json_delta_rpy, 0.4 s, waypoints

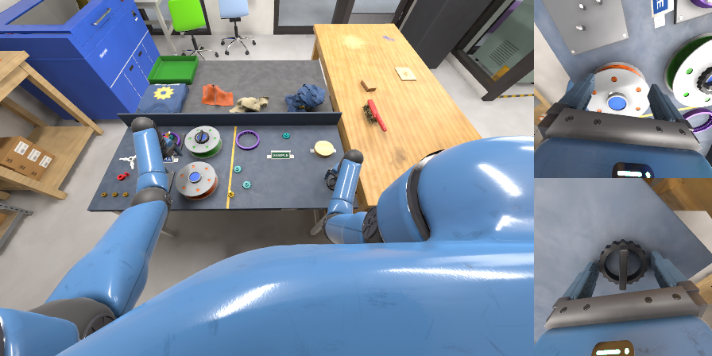R 403 -486 18, 0 0 -100, -86 -51 0, 94. L 676 276 149, 0 0 -100, 75 -67 0, 94. Base. Camera 93 -19 852, 46 -14 -88, -29 -96 0

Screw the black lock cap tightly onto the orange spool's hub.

{"right": {"position": {"x": 0.3, "y": -0.3, "z": -0.5}, "rotation": {"roll": 0.0, "pitch": -0.1, "yaw": 0.0}, "grip": 0.74}, "left": {"position": {"x": 0.3, "y": -0.1, "z": -0.4}}, "base": {"forward": 0.7, "left": -0.5, "turn_left": 0.0}}
